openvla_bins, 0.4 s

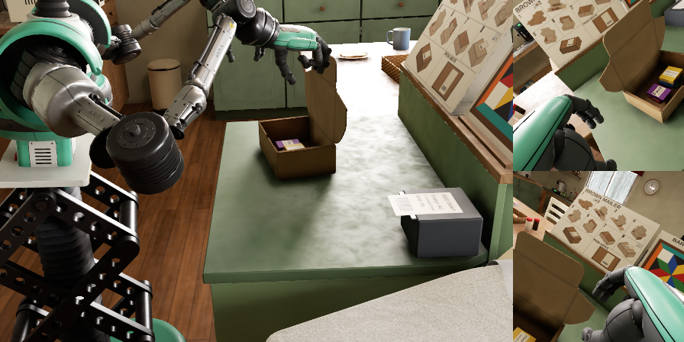R 99 -201 1174, 27 69 67, 88 -46 10, 45, tips 15 17 124, 23 76 125, 6 77 125, -10 40 66, -22 39 60. L -34 -306 1538, 6 96 27, -98 1 20, 54, tips 15 -13 125, 24 -82 126, 6 -82 125, -10 -40 66, -21 -39 59. Base. Camera 567, -5 -91 -42

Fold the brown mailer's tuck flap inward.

137 88 162 109 173 102 120 128 128 128 128 128 128 128 128 128 128 128 128 128 128 128 152 129 133 79 108 117 135 128 131 128 128 129 128 128 128 128 128 127 128 128 128 129 128 128 128
